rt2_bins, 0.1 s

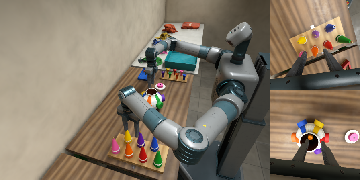R 567 -15 199, 0 0 -100, -13 -99 0, 45. L 546 463 206, 0 -1 -100, -96 26 0, 62. Base. Camera 285 1012 930, 31 -75 -59, -94 -34 -5

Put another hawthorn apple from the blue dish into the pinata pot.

0 135 108 123 128 128 128 166 128 128 128 128 128 128 132 128 128 128
